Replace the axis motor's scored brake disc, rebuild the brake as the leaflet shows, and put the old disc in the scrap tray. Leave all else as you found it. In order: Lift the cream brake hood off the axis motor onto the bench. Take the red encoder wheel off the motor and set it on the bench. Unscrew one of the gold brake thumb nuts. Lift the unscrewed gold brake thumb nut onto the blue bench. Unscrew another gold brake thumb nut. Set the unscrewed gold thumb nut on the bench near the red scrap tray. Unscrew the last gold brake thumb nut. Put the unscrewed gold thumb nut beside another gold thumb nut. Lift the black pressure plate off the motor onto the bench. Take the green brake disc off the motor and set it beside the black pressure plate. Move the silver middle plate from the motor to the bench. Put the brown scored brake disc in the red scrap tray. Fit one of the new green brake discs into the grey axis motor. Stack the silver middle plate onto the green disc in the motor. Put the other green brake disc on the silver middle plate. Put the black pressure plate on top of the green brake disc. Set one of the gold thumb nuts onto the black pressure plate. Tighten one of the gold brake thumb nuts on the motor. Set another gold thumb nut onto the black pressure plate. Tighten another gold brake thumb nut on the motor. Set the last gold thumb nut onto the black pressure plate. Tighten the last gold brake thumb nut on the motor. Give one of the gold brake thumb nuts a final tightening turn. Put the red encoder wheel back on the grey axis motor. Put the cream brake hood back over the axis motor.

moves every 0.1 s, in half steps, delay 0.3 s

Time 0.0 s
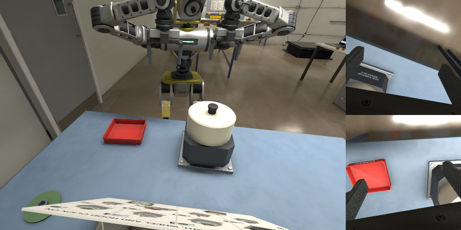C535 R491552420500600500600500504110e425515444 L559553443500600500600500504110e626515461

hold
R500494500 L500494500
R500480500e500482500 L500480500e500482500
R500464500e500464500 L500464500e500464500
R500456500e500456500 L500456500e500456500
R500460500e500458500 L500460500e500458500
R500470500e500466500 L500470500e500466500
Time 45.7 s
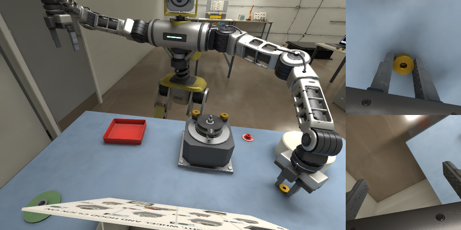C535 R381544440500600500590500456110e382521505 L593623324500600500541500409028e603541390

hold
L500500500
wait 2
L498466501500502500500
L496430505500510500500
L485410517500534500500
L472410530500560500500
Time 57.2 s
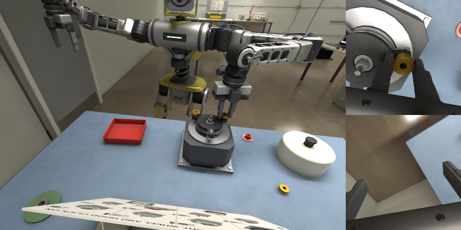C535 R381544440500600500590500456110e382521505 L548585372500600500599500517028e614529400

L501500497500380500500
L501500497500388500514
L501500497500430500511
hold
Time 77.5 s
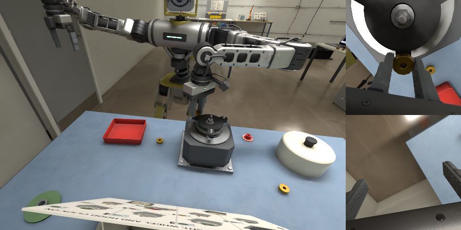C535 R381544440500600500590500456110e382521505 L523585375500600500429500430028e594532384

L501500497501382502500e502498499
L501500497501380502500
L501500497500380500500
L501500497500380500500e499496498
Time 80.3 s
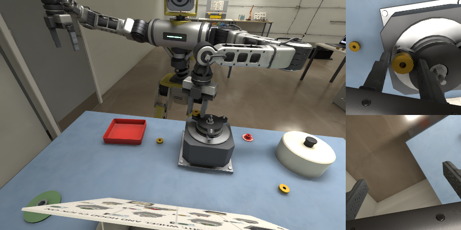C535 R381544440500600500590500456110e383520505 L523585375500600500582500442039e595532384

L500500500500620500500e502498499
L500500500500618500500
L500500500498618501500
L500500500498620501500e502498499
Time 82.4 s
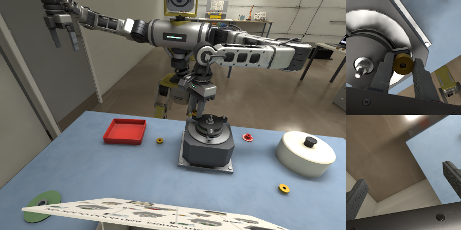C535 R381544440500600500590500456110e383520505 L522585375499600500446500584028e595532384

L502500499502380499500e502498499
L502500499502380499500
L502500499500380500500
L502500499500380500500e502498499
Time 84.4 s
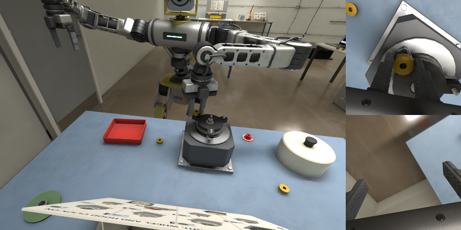C535 R381544440500600500590500456110e383520505 L523584375500600501595500532028e594531384

L502500496499430498511
L502500499500474500500
L498500501500496500500
L498500501500508500500
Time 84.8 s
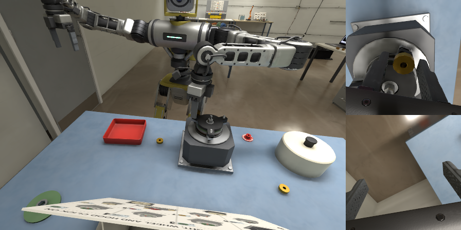C535 R381544440500600500590500456110e382521505 L523584375499600500541500591042e595531384

L500500500500550500500
L500500500500596500500e500498500
L500500500500616500500
L500500500500618500500
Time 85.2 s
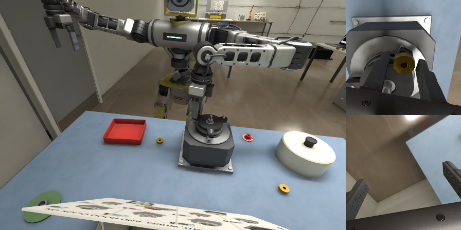C535 R381544440500600500590500456110e382521505 L523584375499600500542500591039e595531384

L500500500500620500500
L500500500498620501500e500496500
L500500500498620501500
L500500500497620499500
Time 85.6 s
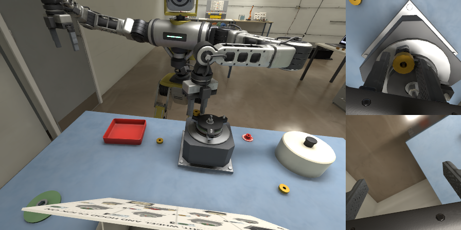C535 R381544440500600500590500456110e382520505 L523584375500600501596500528039e595531384

L500500500499618498500
L500500500500618500500e499498498
L500500500500620500500
L500500500500620500500
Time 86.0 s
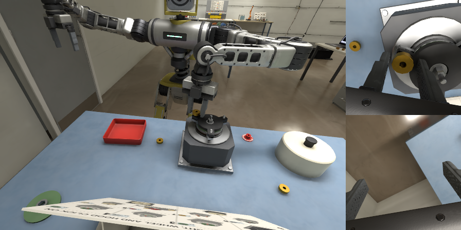C535 R381544440500600500590500456110e382520505 L523584375500600500581500442039e595531384

L500500500500620500500
L500500500500620500500e502498499
L500500500498618501500
L500500500498618501500
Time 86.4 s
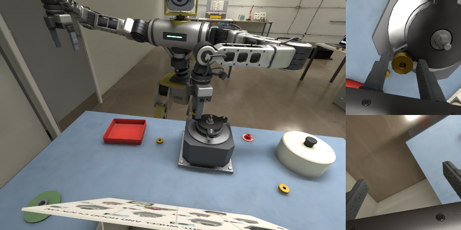C535 R381544440500600500590500456110e382520505 L523584375500600500517500401039e594531384

L500500500497620499500
L500500500499620498500e499496498
L500500500500620500500
L500500500500620500500
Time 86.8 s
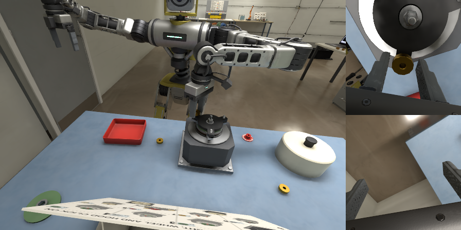C535 R381544440500600500590500456110e382520505 L523584375499600500426500433039e595532384

L500500500500618500500
L500500500500618500500e502498499
L500500500498620501500
L500500500498612501480
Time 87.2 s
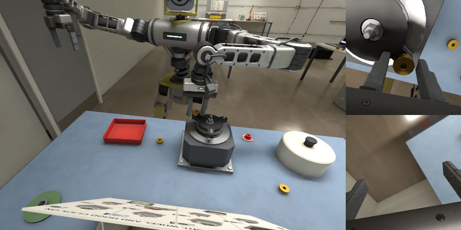C535 R381544440500600500590500456110e382520505 L523584375500600500400500506039e594532384

L500500500500570500500
L500500500
hold
L502500499500500500500
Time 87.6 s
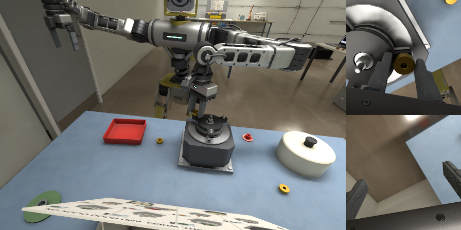C535 R381544440500600500590500456110e382520505 L523584375500600500440500580034e595532384

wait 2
L502500499500448500500e502496499
L502500499500398500500
L502500499500380500500
L502500499500380500500e499498498
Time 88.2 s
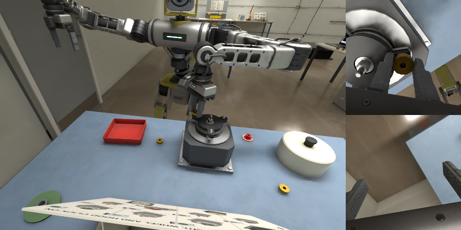C535 R381544440500600500590500456110e382520505 L523584375499600500450500587029e594532384

L502500499502382499500
L502500499502382499500
L502500499500380500500e499498498
L502500499500380500500
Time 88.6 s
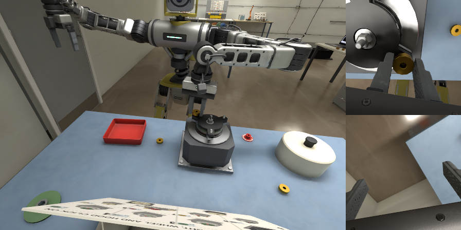C535 R381544440500600500590500456110e382521505 L523584375500600500403500523029e594532384

L502500499500380500500
L501500497500380500500e499496498
L501500497500380500500
L501500497500380500500
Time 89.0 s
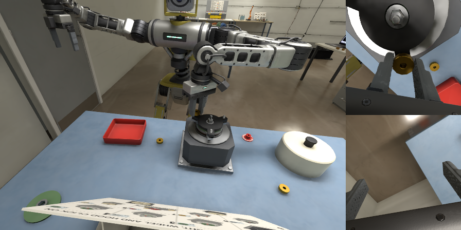C535 R381544440500600500590500456110e382520505 L523584375500600500421500438029e595532384

L501500497501380502500e502498499
L501500497501380502500
L501500497502380499500
L501500497502380499500e499496498
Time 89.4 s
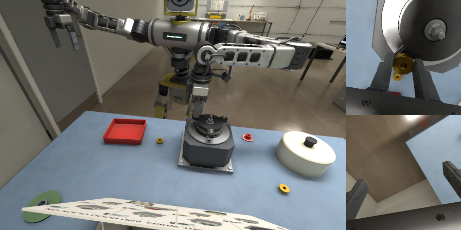C535 R381544440500600500590500456110e382520505 L523584375500600500488500401029e594532384

L501500497501380502500
L501500497500380500500
L501500497500380500500
Re501500502 L501500497500380500500e503494501
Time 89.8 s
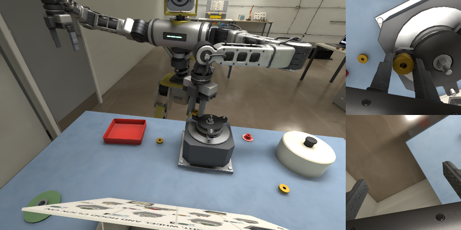C535 R381544440500600500590500456110e382520505 L523584375500600500578500437029e594531384

L501500497500380500500
L501500497500382500500
L502500496500382500500
L502500496500388500515
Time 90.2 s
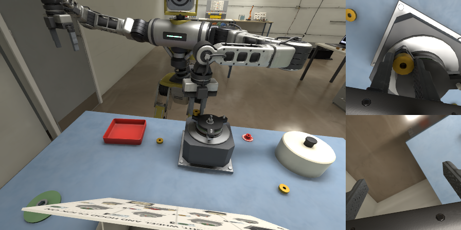C535 R381544440500600500590500456110e383520505 L523584375500600500599500511029e594531384

Re500502500 L502500496500428500510e500494500
hold
hold
L498498501500508500500
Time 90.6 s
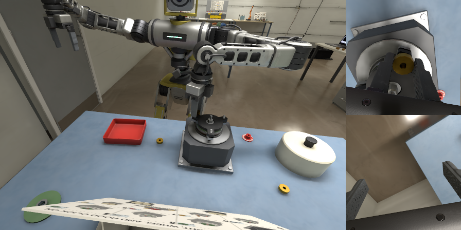C535 R381544440500600499590500456110e383520505 L523584375499600500547500588029e594531384

L498500501500548500500
L500500500500590500500
L500500500500610500500
L500500500498612501500e498496501
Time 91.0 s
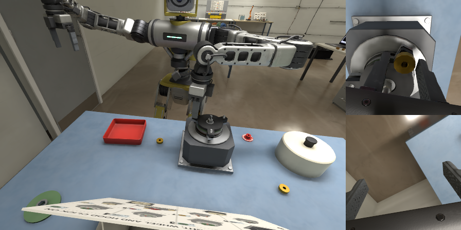C535 R381544440500600500590500456110e383520505 L523584375500600500538500592039e595530384

L501502502498612501500
L501500502499614498500
L500500500499614498500
L499500498500612500500
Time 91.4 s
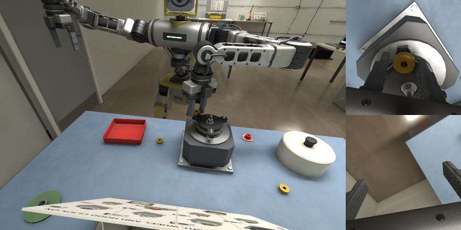C535 R381544440500600500590500456110e383520505 L523584375499600500591500542039e595531384

L500500500500612500500e501496502
L500500500500614500500
L500500500500614500500
L500500500500612500500
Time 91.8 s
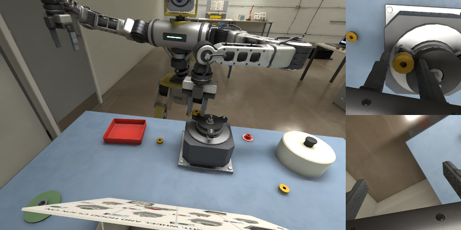C535 R381544440500600500590500456110e383520505 L523584375500600500591500460039e594531384

L500500500498612501500
L500500500498614501500e500498500
L500500500499614498500
L500500500499612498500
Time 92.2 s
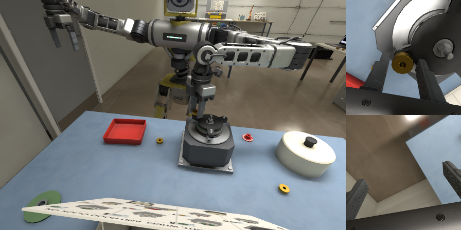C535 R381544440500600500590500456110e383520505 L523584375500600500530500405039e594531384

L500500500500612500500
Re500502500 L500500500500614500500e503496501
L500500500500614500500
L500500500498612501500
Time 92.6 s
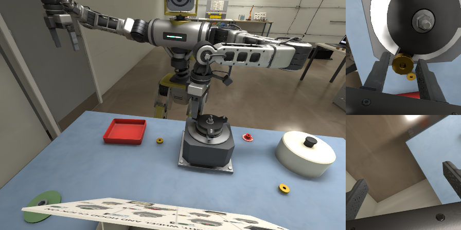C535 R381544440500600500590500456110e383520505 L523584375500600500448500415039e594532384

L500500500498612501500
L500500500500606500481
L500500500500566500500e499496498
L502500499500524500500
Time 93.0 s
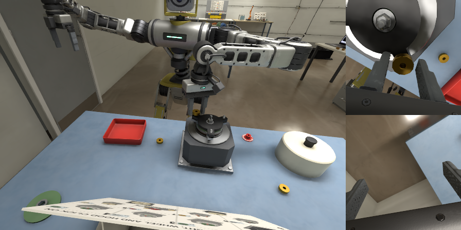C535 R381544440500600500590500456110e383520505 L523584375500600500402500483039e594532384

hold
hold
hold
L502500499500452500500
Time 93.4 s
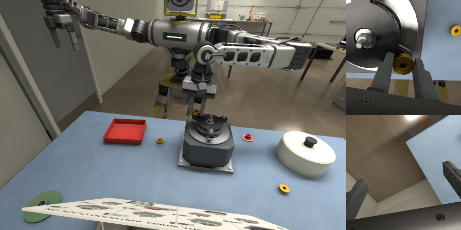C535 R381544440500600500590500456110e383520505 L523584375499600500406499533028e595531384

L502500499500404500500
L502500499502386499500
L500500500502386499500e499496498
Re498506494 L500500500500388500500
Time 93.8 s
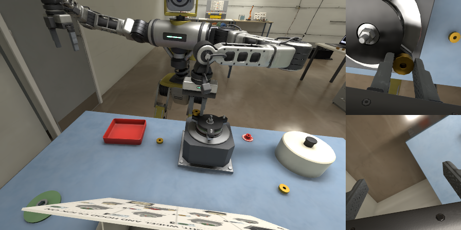C535 R381544440500600500590500456110e383520505 L523584375499600500402499520028e595531384

L500500500500388500500
L500500500500386500500e499498498
L499500498500386500500
L499500498500388500500
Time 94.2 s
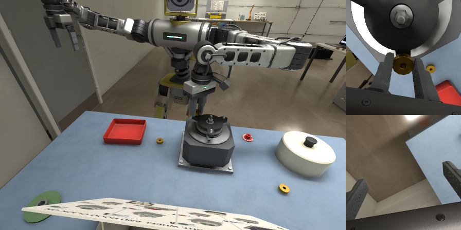C535 R381544440500600500590500456110e382520505 L523584375500600500427500432028e595531384

Re500502500 L499500498500388500500e500496500
L499500498501386502500
L499500498501386502500
L498500497501386502500
